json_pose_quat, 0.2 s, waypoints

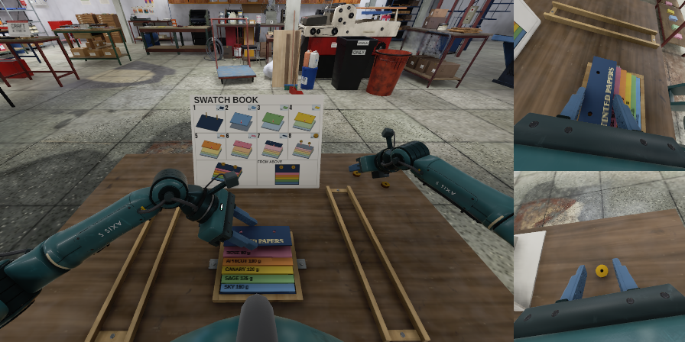R 665 -361 40, 68 8 -73, 13 -99 2, 48. L 382 14 71, 1 -71 -71, -100 -1 0, 51. Base. Head 0 39. Camera 115 0 478, 77 0 -64, 0 -100 0
{"right": {"position": [0.665, -0.361, 0.040], "rotation": [0.017, -0.927, -0.065, -0.369], "gripper": 0.048}, "left": {"position": [0.382, 0.014, 0.071], "rotation": [0.268, 0.657, -0.650, 0.272], "gripper": 0.051}, "base": [0.000, 0.000, 0.000], "head": [0.001, 0.689]}

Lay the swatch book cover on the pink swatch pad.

{"left": {"position": [0.382, 0.014, 0.066], "gripper": 0.040}}
